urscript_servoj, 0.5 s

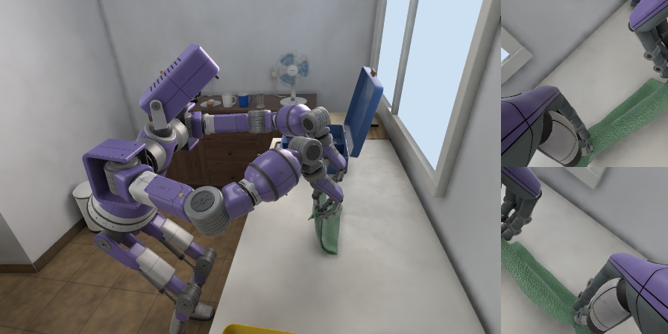R joints 117 24 -67 73 66 -89 40, 639 -90 134, -26 2 -97, 96 8 -25, 0, tips 15 38 124, 22 51 126, 2 48 124, -13 47 122. L joints 119 20 -69 65 70 -86 30, 651 71 134, -26 1 -96, -94 22 26, 0, tips 15 -43 122, 16 -59 125, 3 -57 125, -12 -53 122. Torso joints 340. Base. Camera 631 -801 690, -24 84 -49, 97 23 -7
servoj([2.0372, 0.4229, -1.1723, 1.2740, 1.1468, -1.5586, 0.7009]) # right
rq_move(255) # right
set_thumb([0.015, 0.038, 0.124]) # right
set_index([0.022, 0.051, 0.126]) # right
set_middle([0.002, 0.048, 0.124]) # right
set_ring([-0.013, 0.047, 0.122]) # right
servoj([2.0726, 0.3501, -1.2107, 1.1368, 1.2159, -1.4946, 0.5193]) # left
rq_move(255) # left
set_thumb([0.015, -0.043, 0.122]) # left
set_index([0.016, -0.059, 0.125]) # left
set_middle([0.003, -0.057, 0.125]) # left
set_ring([-0.012, -0.053, 0.122]) # left
set_torso([0.340])
set_base([0.000, 0.000, 0.0000])

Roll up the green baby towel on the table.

servoj([2.0471, 0.4152, -1.1689, 1.2610, 1.1490, -1.5658, 0.6960]) # right
set_thumb([0.020, 0.074, 0.105]) # right
set_index([0.019, 0.027, 0.113]) # right
set_middle([0.005, 0.039, 0.119]) # right
set_ring([-0.013, 0.048, 0.122]) # right
servoj([2.0828, 0.3474, -1.2071, 1.1371, 1.2158, -1.5048, 0.5197]) # left
set_thumb([0.019, -0.070, 0.107]) # left
set_index([0.020, -0.039, 0.116]) # left
set_middle([0.004, -0.047, 0.120]) # left
